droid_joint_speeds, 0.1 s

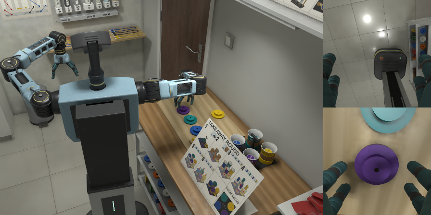R joints 54 75 -74 75 -94 69 70, 438 -527 67, 0 0 -100, -32 95 0, 83, tips 19 -50 131, 19 50 131, -19 50 131, -19 -50 131. L joints 105 38 -93 85 -79 97 -43, 525 181 329, 0 0 -100, 0 -100 0, 112, tips 19 66 131, 19 -66 131, -19 -66 131, -19 66 131. Torso joints 761. Base. Camera -1014 -20 1207, 77 -19 -61, -23 -97 2

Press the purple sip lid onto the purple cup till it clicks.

[0.00, -0.01, 0.00, -0.01, 0.00, 0.00, 0.00, 0.25, 0.000, 0.000, 0.000, 0.000, 0.000, 0.000, 0.000, 0.000, 0.000, 0.000, 0.000, 0.000, 0.00, -0.01, 0.00, -0.02, 0.00, 0.00, -0.01, 0.00, 0.000, 0.000, 0.000, 0.000, 0.000, 0.000, 0.000, 0.000, 0.000, 0.000, 0.000, 0.000, 0.000, 0.000, 0.000, 0.00]
